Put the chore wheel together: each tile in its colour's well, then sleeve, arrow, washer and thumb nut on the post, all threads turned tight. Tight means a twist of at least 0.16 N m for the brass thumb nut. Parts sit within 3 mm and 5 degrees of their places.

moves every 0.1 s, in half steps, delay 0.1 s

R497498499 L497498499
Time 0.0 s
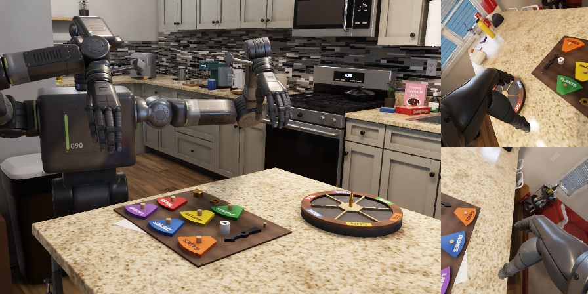C514 R439563505500600500536500407096t515488623i521606624m504606625r487607622l472604602e354530506 L536561568500600500464500593096t515512623i521394624m504394625r487393622l472396602e527566646

B498502497
B492507490
B483514480
B475522469
B468529460
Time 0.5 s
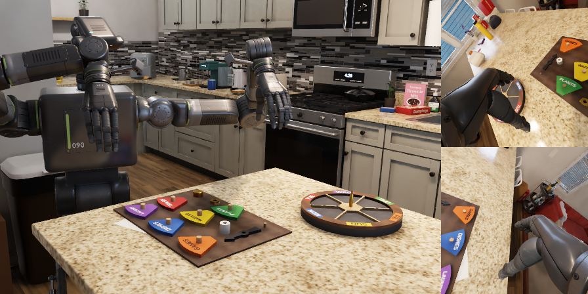C514 R436563508500600501532501405096t515488623i521606624m504606625r487607622l472604602e353530511 L536561566500600500468500595096t515512623i521394624m504394625r487393622l472396602e529566646

B462535452
B457540445
B453544439
B451547436
B450548435
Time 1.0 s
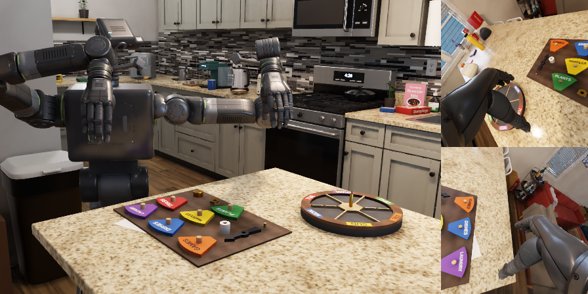C514 R429563530500600500513500401096t515488623i521606624m504606625r487607622l472604602e348529545 L539561568500600500487500599096t515512623i521394624m504394625r487393622l472396602e546566646

B450547436
B451545438
B455542442
B459539447
B464534454
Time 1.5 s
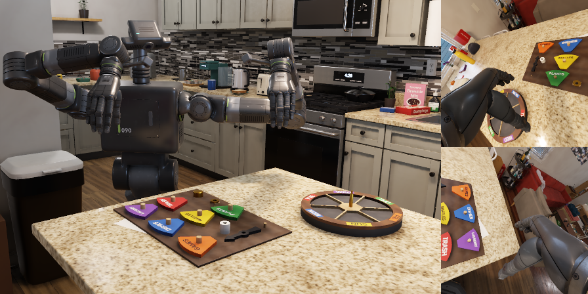C514 R427563556500600500490500400096t515488623i521606624m504606625r487607622l472604602e351530590 L542560568500600500509500600096t515512623i521394624m504394625r487393622l472396602e566566642

B470527462
B477520471
B485513481
B493506491
hold
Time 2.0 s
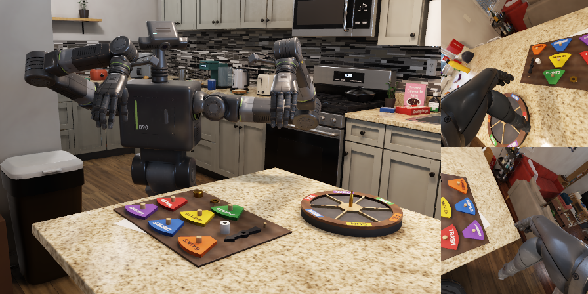C514 R428563568500600500480500402096t515488623i521606624m504606625r487607622l472604602e356530614 L544560568499600500520500598096t515512623i521394624m504394625r487393622l472396602e578565638

hold
hold
hold
hold
hold
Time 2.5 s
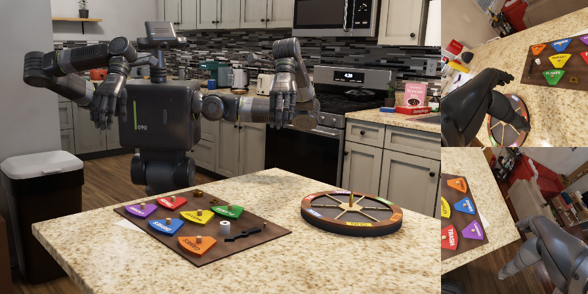C514 R427563568500600500479500402096t515488623i521606624m504606625r487607622l472604602e357530614 L543561567500600500521500598096t515512623i521394624m504394625r487393622l472396602e578566638

hold
hold
hold
hold
hold
R498510501e503510496 L498508501e500516496
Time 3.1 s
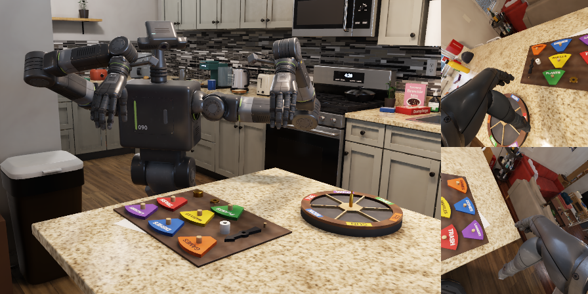C514 R427563568500600500479500402096t515488623i521606624m504606625r487607622l472604602e357530614 L543561567500600500521500598096t515512623i521394624m504394625r487393622l472396602e578566638

R497528499e501530490 L497526499e498538488
R496546497502500499500e499546487 L496544497e494562481
R496554497e498552485 L498552497502500499500e492574474
R497550499e498550485 L497552499e491574473
R499544503e501548486 L497544502500500500500e492570474
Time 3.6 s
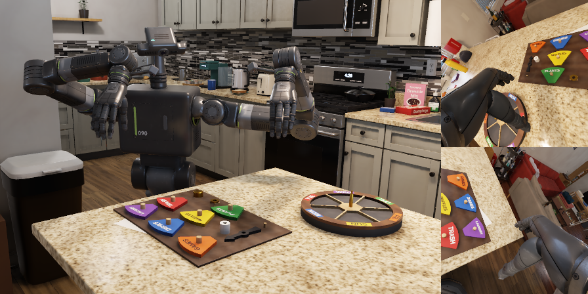C514 R427571568500600501479501402096t515488623i521606624m504606625r487607622l472604602e356537612 L543568567500600500521500598096t515512623i521394624m504394625r487393622l472396602e577576635

R498526505498500501500e504540486 L498528505e494554478
L499508507e497530486
R498496505 Le499508494
hold
hold
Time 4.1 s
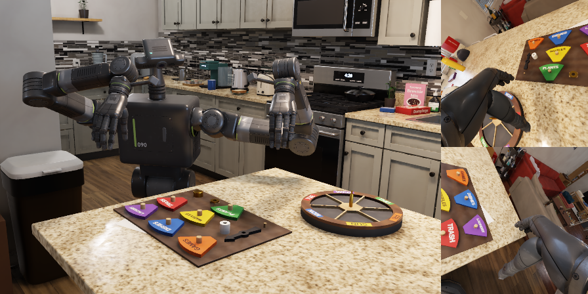C514 R427577568500600500479500402096t515488623i521606624m504606625r487607622l472604602e356545610 L543575567499600500521500598096t515512623i521394624m504394625r487393622l472396602e576586630

hold
hold
Lm500502500
L498498501i498500500m500519499r500511501l500502501
Li496500500m500544485r500542494l502524507
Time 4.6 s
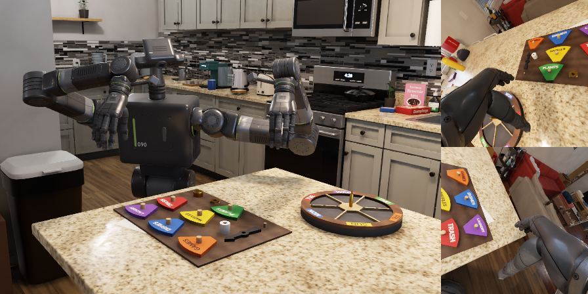C514 R427577568500600500479500402096t515488623i521606624m504606625r487607622l472604602e356545610 L543575567500600500521500598096t515512623i521394624m504396625r487394622l472396602e575587630

Li495500500m501554462r502563467l506554496
Lm502539457r503549448l507560468
Li498500500m502516470l505537455
Lm501504488l501510466
R498498501 Lm500501494l500500486
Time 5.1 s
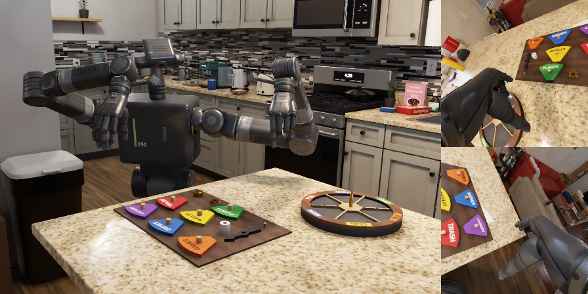C514 R427577568500600500479500402096t515488623i521606624m504606625r487607622l472604602e356545610 L543575567500600500521500598071t515512623i516395624m506456579r490460572l479463569e576587630

Li500501500m500500496r500500495l500499494
R497498502 L490500499500504500500t500494501i500506501m500500497
R491498505e497492506 L477502497500508500500t500489501i500511501
R483498507e486486515 L458506494500516500500t500488501i500514501
R475498509e481482520 L437510490500524500500t500487500i500514500
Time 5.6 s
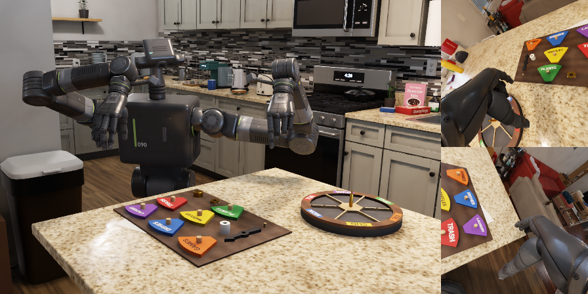C514 R427577568500600500479500402096t515488623i521606624m504606625r487607622l472604602e356545610 L542575567500600500523500597062t515506624i515402625m506456575r490460566l479461560e576586630

R467498514e471490521 L415514484497534499500t500488500i500513500
R457500517e462500522 L395518481498542501500t500487500i500513500
R449500520 L384520478500546500500t500487500i500512500
R447498521 L381518475500548500500t500489500i500512500
R449498520 L380520474498548501500t500491500i500505500
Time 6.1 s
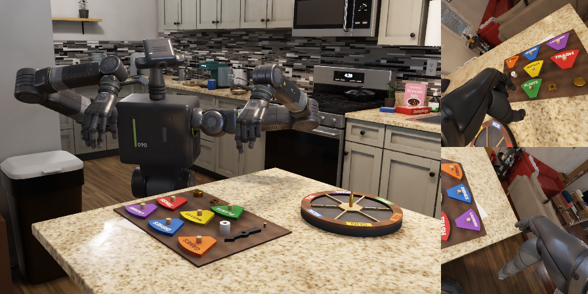C514 R417577572500600500479500402096t515488623i521606624m504606625r487607622l472604602e348543616 L518580562501600501553499585028t515484624i515425625m506456575r490460566l479461560e576567636

R451500519 L380522474499548503500t500491500i500504500
R450500517 L381524473499548503500t500498499i500505499
R451498519 L382524474499548503500t501486496i502518495m500500497r500499498l500499498
R449498520 L381526475497548504500t500498500i500502500m500500499r500499500l500499500
R449498520 L379528476499548503500t501490498i501506498m500500499r500500499l500500499
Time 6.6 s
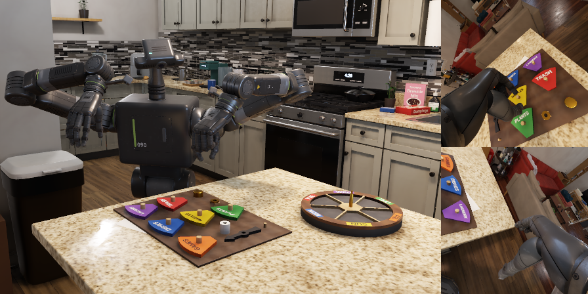C514 R405577576500600500479500402096t515488623i521606624m504606625r487607622l472604602e337546622 L490586555501600501582499557007t516470622i517441623m506456573r490460565l478461559e564541626

R449500520 L381532475499548503500t499504502i498492503m500500502r500500501l501500501
R450500521 L383536476498546501500t500496499i500504499m500500501r500500499l501500500
R450498521 L387542479498546501500t499505502i498494502m500500501r500500501l500500501e425518404
R452498520 L390550480499544503500i499496501e425536404
R457498517 L408556483499538503500
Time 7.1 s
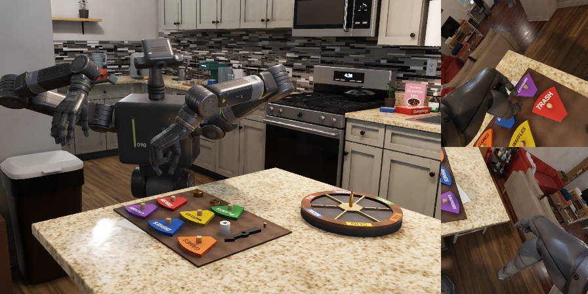C514 R394577580500600500479500402096t515488623i521606624m504606625r487607622l472604602e327550631 L464594550501600500597499524007t515469623i516438624m506457574r490460565l479461559e546537603

R463498516 L428560486499530503500t500502500
R473498513 L455552493498520501500
R484496509 L477540497
R494496506 L494524501
hold
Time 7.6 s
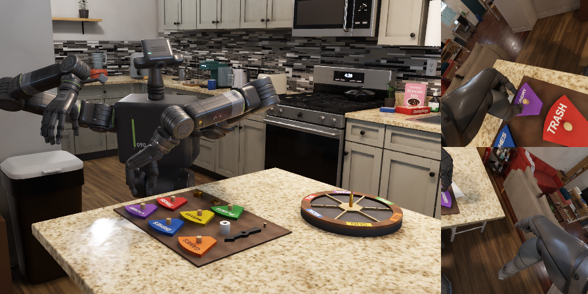C514 R386577583500600500479500402096t515488623i521606624m504606625r487607622l472604602e322553637 L448608546501600500600499502014t515474624i515433626m506456574r490460566l478461560e533545589

L501502502
hold
hold
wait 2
L502496503
R500498504 L502494503
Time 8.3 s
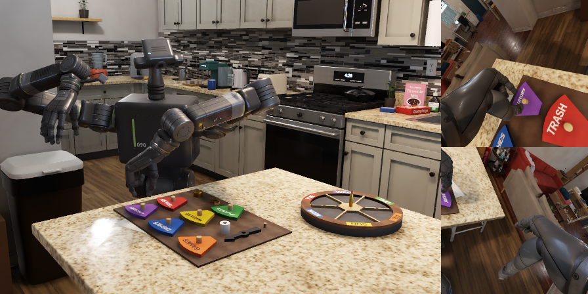C514 R386577583500600500479500402096t515488623i521606624m504606625r487607622l472604602e322553638 L448609546500600499600500502014t515474624i515433626m506456574r490460566l478461560e533546588

hold
hold
hold
L501500502
L501504502
L501508502
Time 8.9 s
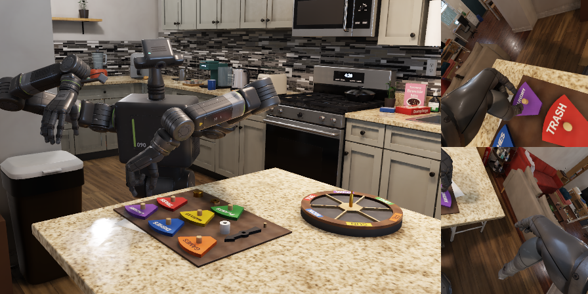C514 R386577583500600500479500402096t515488623i521606624m504606625r487607622l472604602e321553638 L448609546500600499600500502014t515474624i515433626m506456574r490460566l478461560e533546589

L501510502
L501510502501502502500
L503512501
L503512501
L501510502
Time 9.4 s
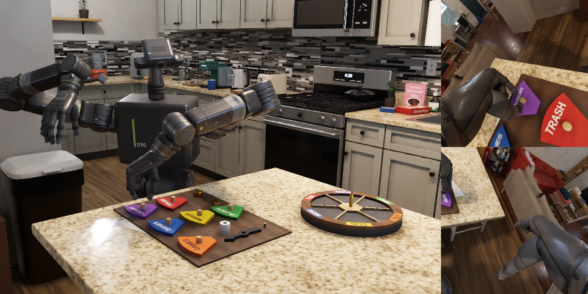C514 R386577583500600500479500402096t515488623i521606624m504606625r487607622l472604602e321553638 L448611546500600500600500501014t515474624i515433626m506456574r490460566l478461560e534547588

L499510503
L499510503
L501510502
L501510502
L501510502
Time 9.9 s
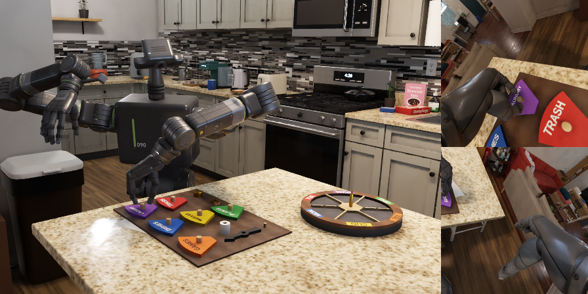C514 R386577583500600500479500402096t515488623i521606624m504606625r487607622l472604602e321553638 L448614546500600500600500501014t515474624i515433626m506456574r490460566l478461560e534549587

L501510502
L501508502
L499506503
L498506501
L500506500
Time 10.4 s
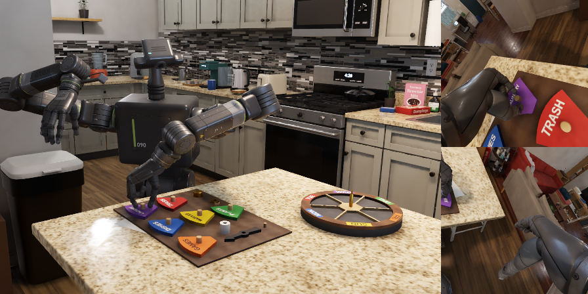C514 R386577583500600500479500402096t515488623i521606624m504606625r487607622l472604602e321553638 L448617546500600500600500501014t515474624i515433626m506456574r490460566l478461560e534550587

L501504502
L501498502
hold
Li500499500
hold
Li500498500
hold
L501498502500498500500t500499500i500501500
L503496501t501494499i501506499m500500499r500500499l501500499
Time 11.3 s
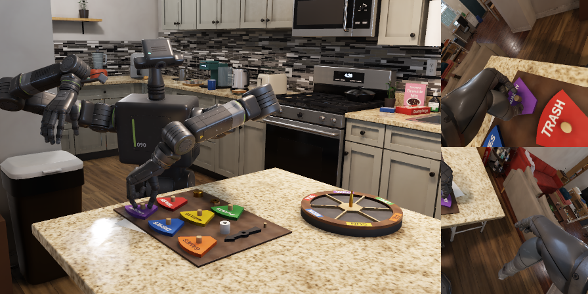C514 R386577583500600500479500402096t515488623i521606624m504606625r487607622l472604602e321553638 L448618546500600500600500501014t515474624i515433625m506456574r490460566l478461560e534550587

L503496501499498498500t501490498i501510498m500500497r500500497l501500497
Lt501489497i501511497m500500497
Lm500500497r500500497l501500497
Lt500494498m500500497r500500497
Lt500494499i501506499m500500497r500500497l500500498
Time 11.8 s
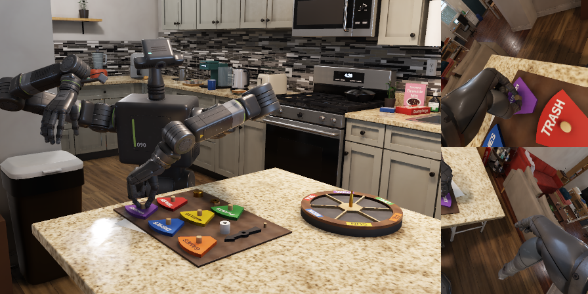C514 R386577583500600500479500402096t515488623i521606624m504606625r487607622l472604602e321553638 L448617546500600500600500502002t516466623i516441624m506456571r490460563l479461557e534549587

Lm500500497r500500497l500500498
L501494502i501507498m500500497r500500497l500500498
L501484502t501492498i501508498m500500497l500499498
L508470502500494500500m500500497r500499498l500499498
L528458505500480500500m500500497
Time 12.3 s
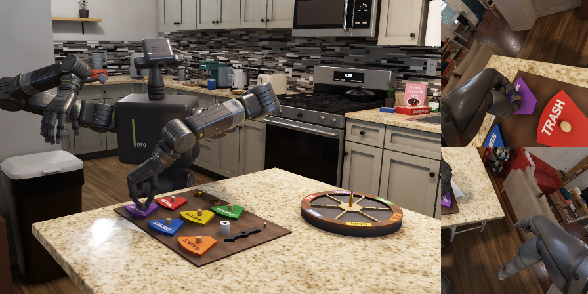C514 R386577583500600500479500402096t515488623i521606624m504606625r487607622l472604602e321553638 L448616546500600500600500503002t515466623i516441625m507456566r491460559l479460553e534549587

L552454507498462501500
L575456511498444501500t500491498i501509497m500499499r499499499l500499499
L590464513498432501500
L597472514498428501500
L597478514498428501500t501491497r500499499e533434596
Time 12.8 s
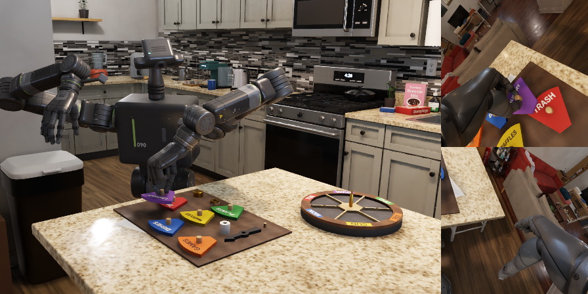C514 R386577583500600500479500402096t515488623i521606624m504606625r487607622l472604602e321553638 L464606548500600499591501542002t515465624i516441625m507455563r490459557l478459551e545539600

L596480512499428498500e512426594
L596482512499426498500e504434589
L596484512499426498500e512458578
L596488512499426498500e524486567
L598490511498426497500e527500556
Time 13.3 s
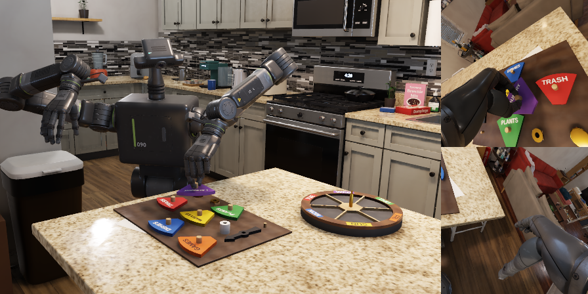C514 R386577583500600500479500402096t515488623i521606624m504606625r487607622l472604602e321553638 L488603551500600498549502587002t515465623i516441625m507455563r490458556l478459551e551525623

L597492510498426497500e527508547
L599490509498426497500e516498541
L600492510500426496500e500486537
L598492511500426496500e495484528
L598494511500424496500e505500518
